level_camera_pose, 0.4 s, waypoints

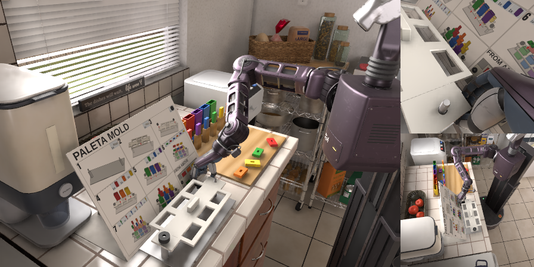R 31 614 780, 0 97 -24, -100 0 -1, 20, tips 13 23 104, 20 56 105, 5 55 105, -8 33 50, -18 33 44. Base. Camera 643, 2 48 88, 100 -3 0
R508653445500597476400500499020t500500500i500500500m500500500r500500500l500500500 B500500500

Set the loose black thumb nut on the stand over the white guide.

R511650450500597476400500499006t502520494i499489497m500489496r500501498l500501499
